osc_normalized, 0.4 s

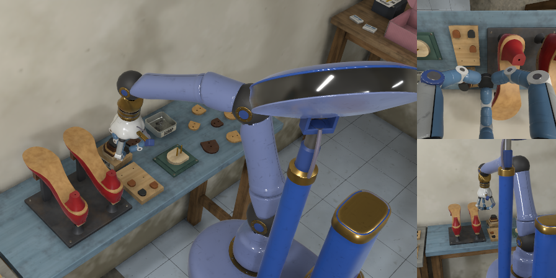R 485 118 207, 8 -1 -100, 53 85 3, 18, tips 0 -18 132, 14 9 132, -15 8 132. Base. Camera -392 917 1373, 44 -59 -68, -73 -67 12

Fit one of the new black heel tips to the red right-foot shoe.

[-0.063, 0.302, -0.024, 0.000, 0.000, 0.000, 0.95, 0.000, 0.000, 0.000, 0.000, 0.000, 0.000, 0.000, 0.000, 0.000, 0.000, 0.000, 0.000]
